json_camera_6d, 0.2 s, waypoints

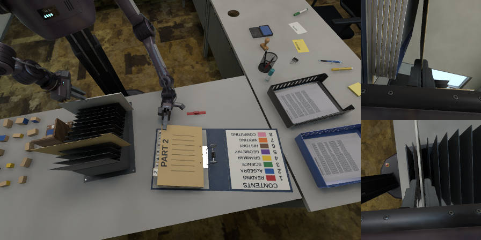R -434 -109 759, 34 23 91, 18 94 -31, 13. L -81 42 880, -6 88 -46, 11 -45 -88, 1. Base. Camera 1616, -5 -45 -89
{"right": {"position": [-0.434, -0.109, 0.759], "rotation": [0.924, -0.266, -0.274, 0.178, 0.935, -0.306], "gripper": 0.013}, "left": {"position": [-0.081, 0.042, 0.880], "rotation": [0.992, 0.107, 0.072, 0.113, -0.455, -0.883], "gripper": 0.001}, "base": [0.000, 0.000, 0.000]}

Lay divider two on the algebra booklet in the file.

{"right": {"position": [-0.436, -0.109, 0.762], "rotation": [0.925, -0.268, -0.268, 0.182, 0.934, -0.307], "gripper": 0.013}, "left": {"position": [-0.080, 0.041, 0.879], "rotation": [0.992, 0.106, 0.071, 0.112, -0.458, -0.882], "gripper": 0.000}, "base": [0.000, 0.001, 0.000]}
